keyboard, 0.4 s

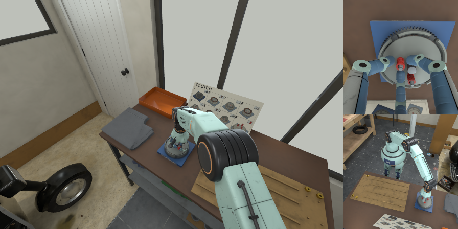R 43 706 467, 0 100 0, -44 0 90, 25, tips 0 -21 146, 18 10 147, -18 10 147. Base. Camera 776, 0 70 72, 100 0 0

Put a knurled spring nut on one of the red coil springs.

> d25 r39 s9 q4 z6 thumb 0 -3 1 index 2 2 0 middle -3 2 0
